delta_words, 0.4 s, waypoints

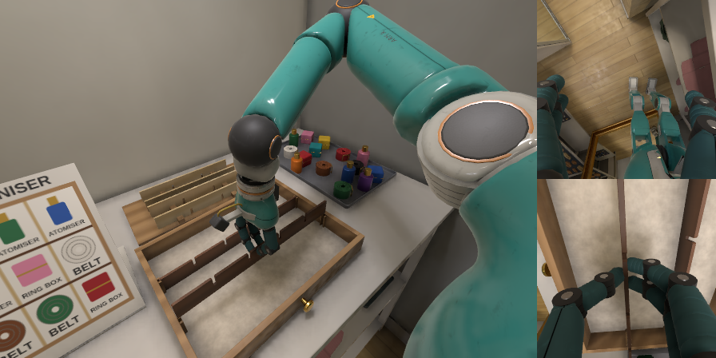R -29 387 313, -3 100 4, -65 -5 75, 0, tips 0 -9 145, 12 7 146, -12 6 146. L -143 269 -283, 0 100 0, -17 0 99, 126, tips 0 75 145, 12 -74 147, -12 -74 147. Base. Camera 1323, -1 58 81, 100 2 0

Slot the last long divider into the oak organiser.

R down 10 tipaway 0t500523486i500483491m500482490 B500500500
